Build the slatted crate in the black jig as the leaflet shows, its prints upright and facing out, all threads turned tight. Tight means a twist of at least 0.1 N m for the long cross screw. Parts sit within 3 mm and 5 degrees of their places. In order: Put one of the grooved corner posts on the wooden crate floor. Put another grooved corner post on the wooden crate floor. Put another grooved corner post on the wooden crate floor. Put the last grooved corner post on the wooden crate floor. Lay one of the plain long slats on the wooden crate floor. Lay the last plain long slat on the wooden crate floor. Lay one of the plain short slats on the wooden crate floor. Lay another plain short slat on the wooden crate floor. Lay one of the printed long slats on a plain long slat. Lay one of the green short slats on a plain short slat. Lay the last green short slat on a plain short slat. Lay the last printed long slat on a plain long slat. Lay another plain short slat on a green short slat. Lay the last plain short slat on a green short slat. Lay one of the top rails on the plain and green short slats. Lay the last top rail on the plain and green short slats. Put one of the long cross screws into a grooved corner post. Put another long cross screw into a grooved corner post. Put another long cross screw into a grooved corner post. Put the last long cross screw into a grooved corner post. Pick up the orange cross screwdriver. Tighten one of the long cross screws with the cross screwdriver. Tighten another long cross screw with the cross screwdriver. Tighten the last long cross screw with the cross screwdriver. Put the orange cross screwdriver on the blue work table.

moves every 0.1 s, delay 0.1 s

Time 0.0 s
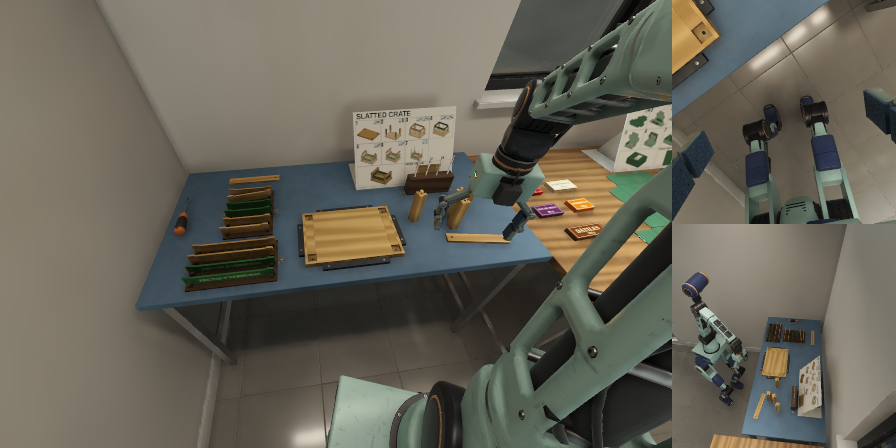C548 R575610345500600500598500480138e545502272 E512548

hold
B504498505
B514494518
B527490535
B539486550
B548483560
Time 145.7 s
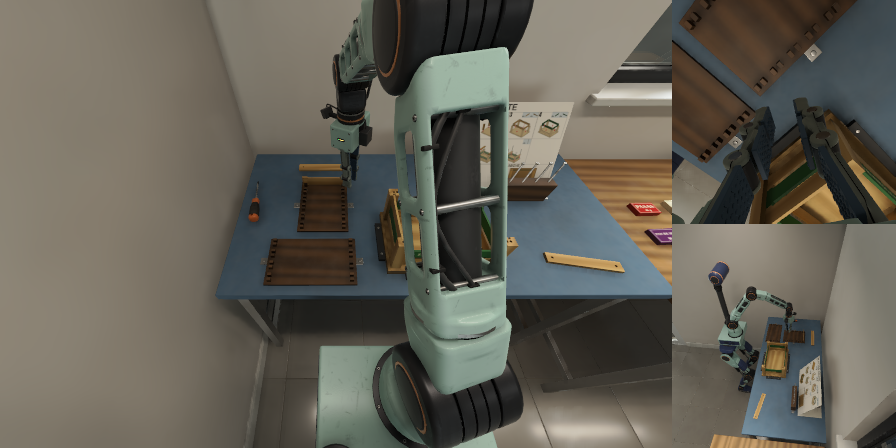C552 R507626391503600501542498591023e519517313 E500553

R477534516501475502500
R484536512501481502500
R493530506501489501500
R498520501
R500509500501499501500
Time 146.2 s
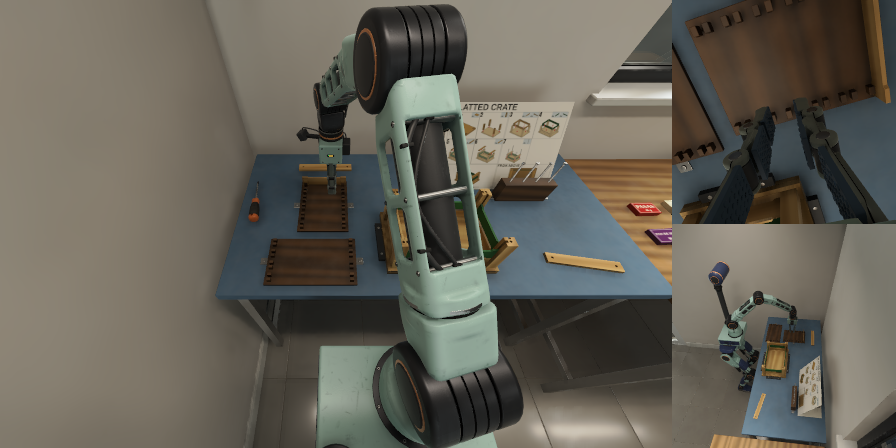C553 R495643399500600502501498600023e517528325 E500553

hold
hold
hold
B502500500
B512503500
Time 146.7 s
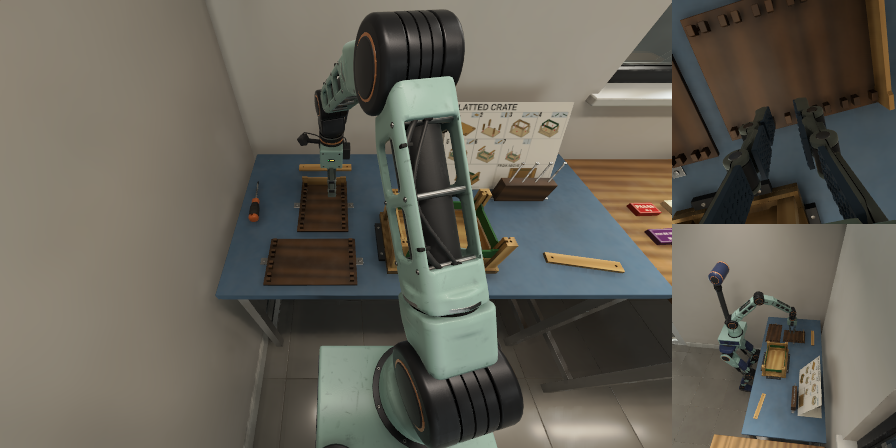C552 R495645399500600503500497600023e517528326 E500553

B528507500
B542512501
B550514501
B551514501
B544512500
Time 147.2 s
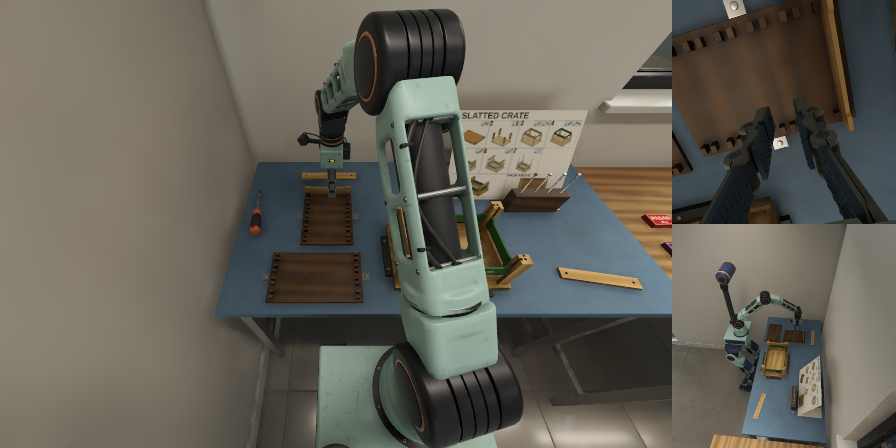C552 R495645399499600503500497600023e517528326 E500553

B534509500
B519505500
hold
hold
R500499499
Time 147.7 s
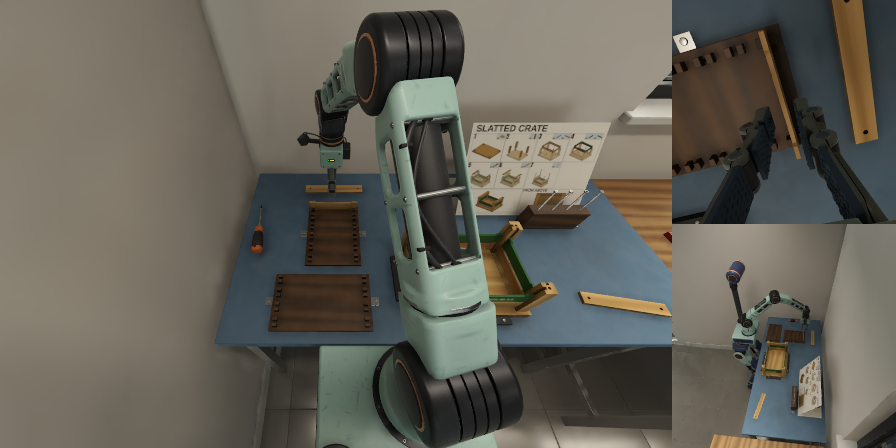C553 R495645399500600502500498600023e517528325 E500553

hold
hold
hold
R500504501
R501507501
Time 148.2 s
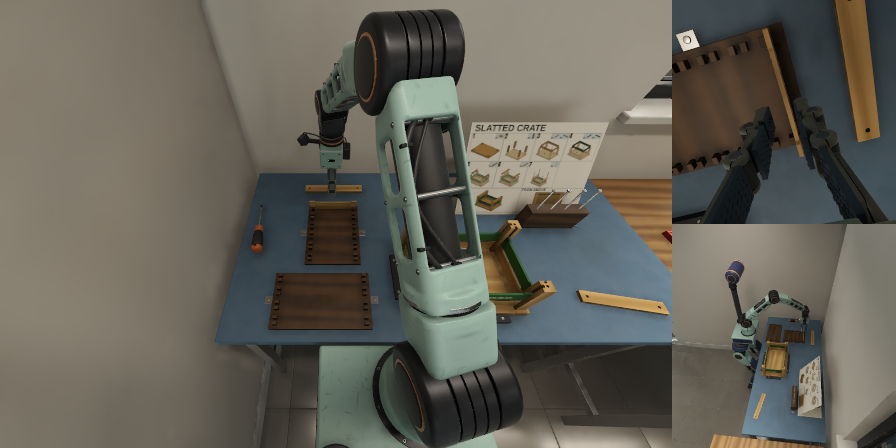C552 R495645399500600503500497600023e517528326 E500553

R501509501
R501507501
R500504501501500499500
R500502500
hold
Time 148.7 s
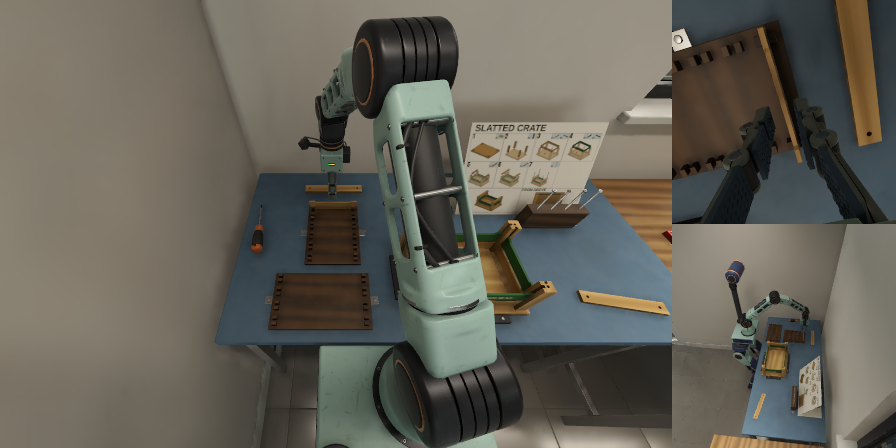C552 R495648399500600504500496600023e517530327 E500553

hold
R500506500499499500500
R501513500498499501500
R501521500497500501500
R501525500498500500500
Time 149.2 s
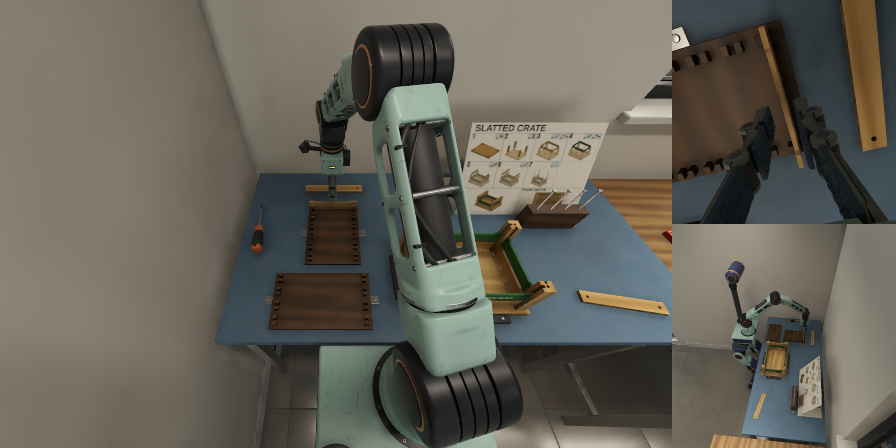C552 R496652399500600502500498600023e517532329 E500553

R500522500
R500516500
R500508500
hold
hold
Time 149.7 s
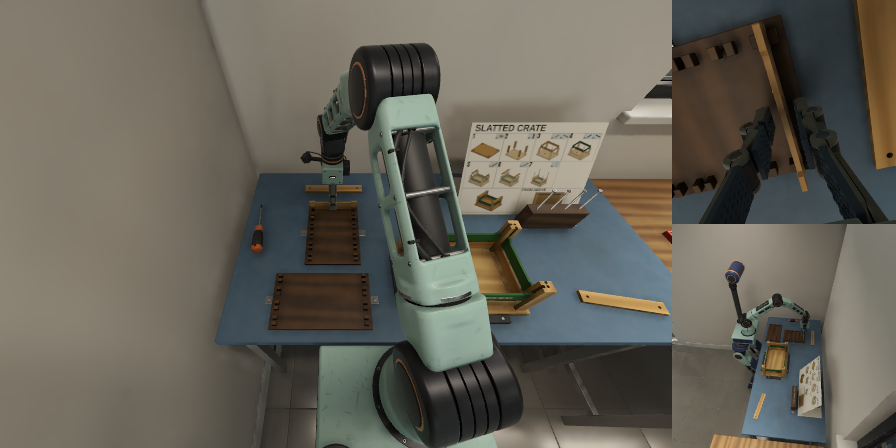C552 R496661399500600500499500600023e516537333 E500553

R500499500500500500477
hold
hold
hold
hold
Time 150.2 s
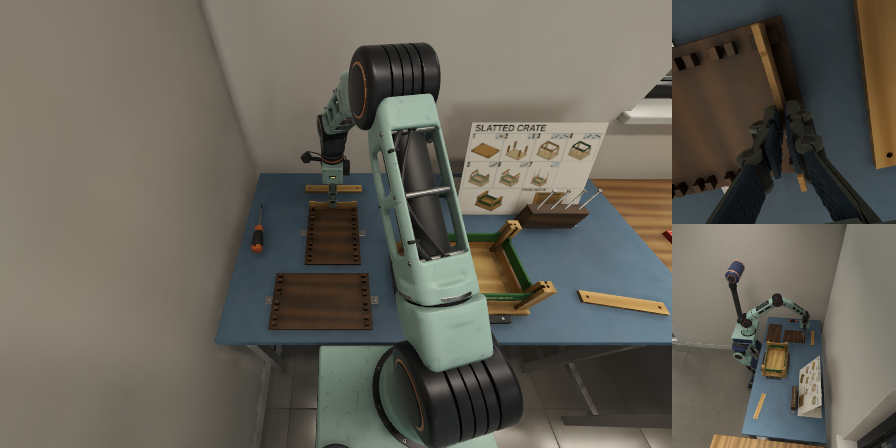C552 R496661399500600500499500600006e516537333 E500553

hold
hold
hold
R500491500
R501479500
R503464499500501500500
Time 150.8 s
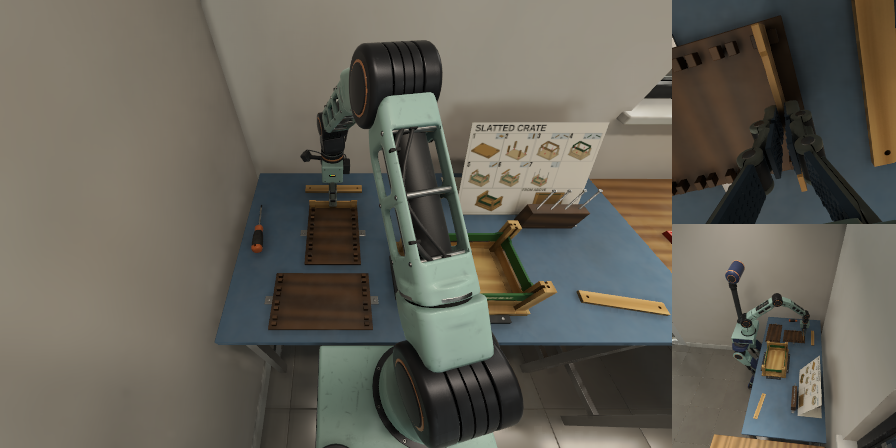C553 R496658399500600500499500600005e516536332 E500553

R506455497500503500500
R515452493500506500500
R524455488499509500500
R533460483499512500500
R538467480499514500500
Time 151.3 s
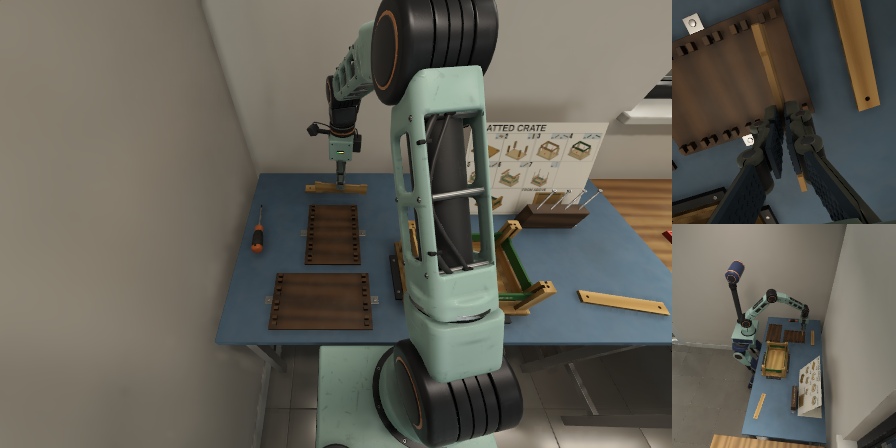C552 R504635396500600501510499599005e521523322 E500553

R542473478499516500500
R545478477499518500500
R545483477499519500500
R546485476499519500500
R547487476499519500500
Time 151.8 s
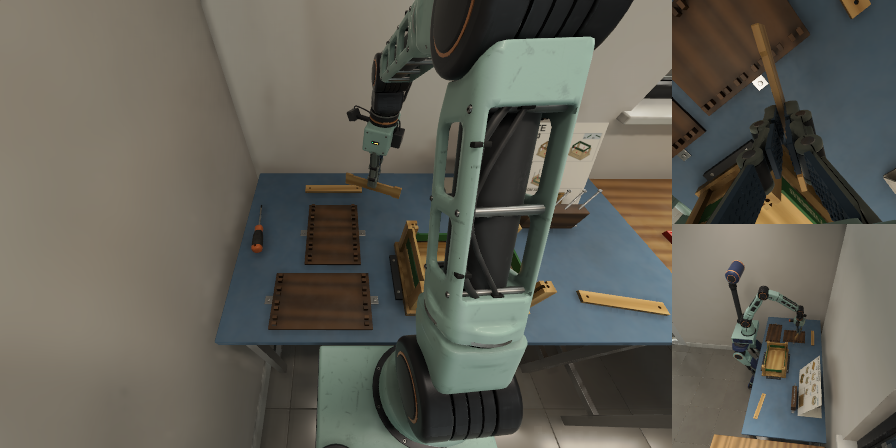C552 R527622384500600501541499591005e530511307 E500553

R547489476499519500500
R547492476499519499500
R547493476499519499500
R547494476499519500500
R547495475499519500500
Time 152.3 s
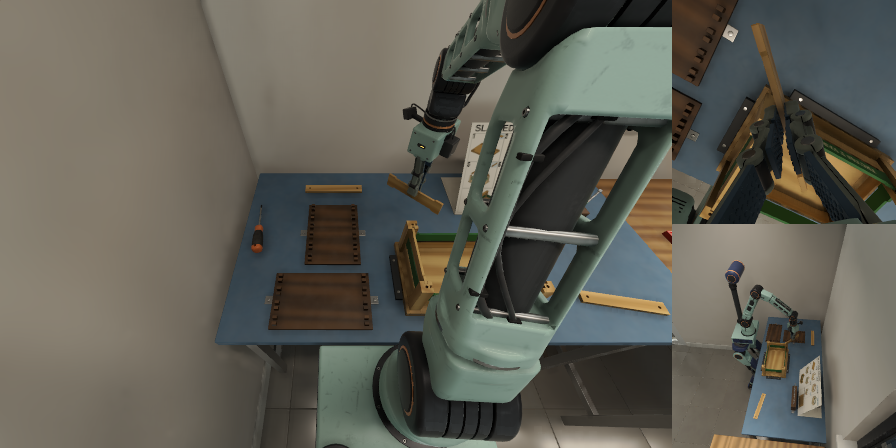C552 R553617370500600501571500571005e536505296 E500553

R548497475499519499500
R547497476500518499500
R548498476500519500500
R548499475499519500500
R548499475499519499500
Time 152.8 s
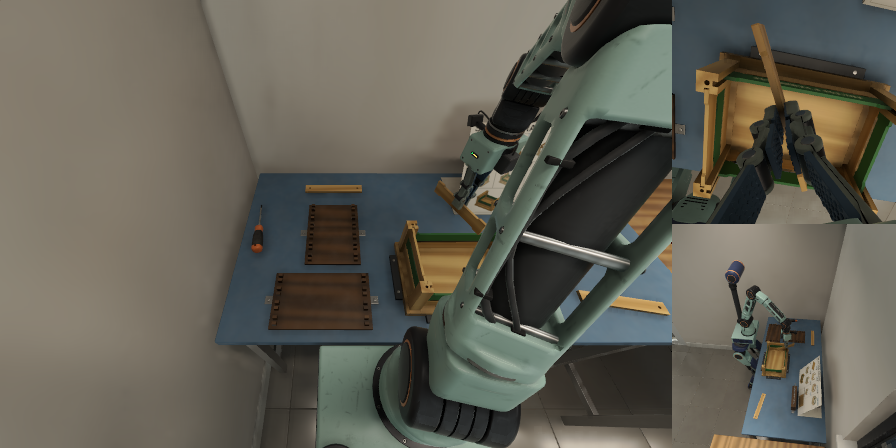C552 R579615357499600500591501541005e541503290 E500553

R548500476499518499500
R549501475500517499500e510503505
R549503475500515499500
R548504475500513499500
R547508475500511500500
